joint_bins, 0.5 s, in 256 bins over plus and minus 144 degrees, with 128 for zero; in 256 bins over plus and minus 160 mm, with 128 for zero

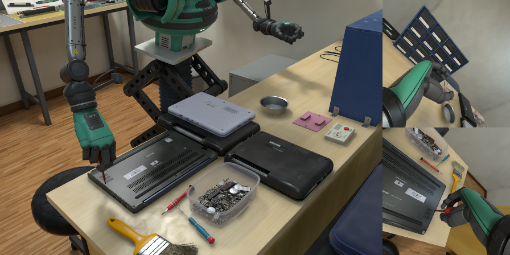R joints 11 131 -75 104 29 15 85, 208 -651 89, -22 -4 -98, 94 -28 -20, 10, tips 16 33 124, 24 59 125, 6 56 125, -10 43 56, -22 42 51. L joints -66 59 31 137 41 22 95, 363 212 207, 37 -93 -2, -93 -36 -3, 42, tips 15 -18 124, 23 -75 126, 6 -75 125, -10 -40 66, -21 -39 60. Torso joints 228. Base. Camera 765 -1092 584, -47 72 -51, 84 54 -2

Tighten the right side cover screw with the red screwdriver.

127 129 128 129 129 128 129 2 128 128 128 128 128 128 128 128 128 128 128 128 128 128 128 128 128 128 128 128 128 128 112 128 128 128 128 128 128 128 128 128 128 128 128 128 128 128 128 128 128 128
